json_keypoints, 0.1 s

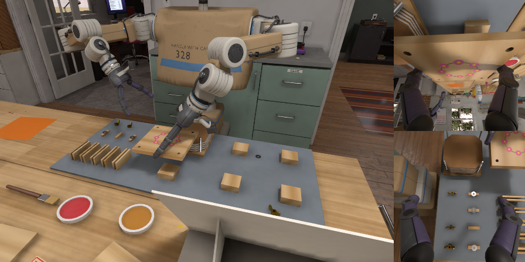R 362 -138 131, 0 61 -79, 100 0 0, 126, tips 0 -86 139, 0 85 140. L 520 38 107, 1 -57 -82, 100 0 1, 126, tips 0 81 142, 0 -81 142. Base. Camera 1061 298 482, -83 -26 -50, -30 95 0
{"right": {"points": [362.1, -211.6, 226.2, 289.0, -137.9, 131.6, 435.1, -138.5, 131.0], "thumb": [0.0, -86.0, 139.3], "index": [0.0, 85.1, 139.6]}, "left": {"points": [518.4, 106.6, 205.7, 592.8, 38.8, 107.7, 446.7, 38.2, 106.1], "thumb": [0.0, 80.8, 142.1], "index": [0.0, -80.7, 142.2]}, "base": [0.0, 0.0, 0.000]}

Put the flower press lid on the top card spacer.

{"right": {"points": [362.1, -211.5, 226.2, 289.0, -137.9, 131.4, 435.1, -138.6, 130.8], "thumb": [0.0, -86.7, 139.0], "index": [0.0, 85.3, 139.8]}, "left": {"points": [470.1, 88.9, 211.3, 542.8, 20.4, 112.5, 396.7, 20.9, 112.6], "thumb": [0.0, 54.9, 150.0], "index": [0.0, -40.1, 151.2]}, "base": [0.0, -0.1, 0.000]}
